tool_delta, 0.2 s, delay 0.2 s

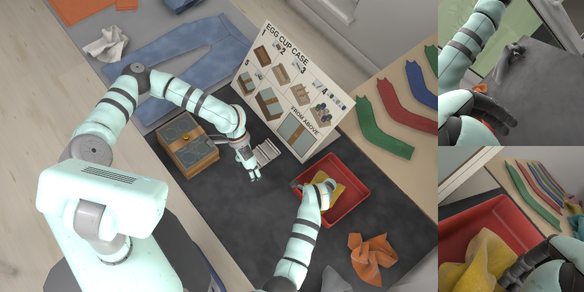R 341 1196 403, 2 100 2, 77 -3 63, 0, tips 11 34 104, 18 46 105, 4 47 105. L 80 1082 434, 2 100 -3, -62 4 78, 50, tips 13 -8 105, 18 -71 105, 3 -71 105. Base. Camera 1228, 0 90 43, 100 0 0

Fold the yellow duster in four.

R500500503t503517493i499488495m500494497 L500500500500500500501t500500500i500500500
